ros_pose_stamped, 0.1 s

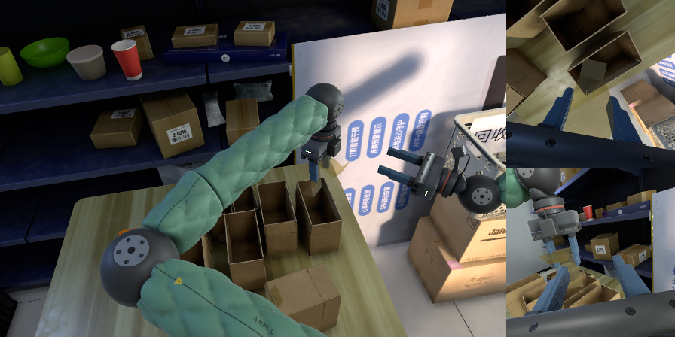R 712 312 350, 41 91 7, 91 -41 2, 62. L 705 476 317, 0 -1 -100, 87 -49 1, 48. Camera 25 492 979, 70 17 -69, 15 -99 -9
right_pose: {position: {x: 0.7125, y: 0.3116, z: 0.3504}, orientation: {x: -0.570, y: -0.377, z: -0.617, w: 0.391}}
right_gripper: {position: 0.0617}
left_pose: {position: {x: 0.7047, y: 0.4763, z: 0.3170}, orientation: {x: 0.863, y: 0.505, z: 0.001, w: 0.004}}
left_gripper: {position: 0.0477}

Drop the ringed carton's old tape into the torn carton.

right_pose: {position: {x: 0.7121, y: 0.3089, z: 0.3564}, orientation: {x: -0.563, y: -0.357, z: -0.638, w: 0.384}}
left_pose: {position: {x: 0.6749, y: 0.5221, z: 0.3205}, orientation: {x: 0.889, y: 0.459, z: -0.002, w: 0.002}}
left_gripper: {position: 0.0377}
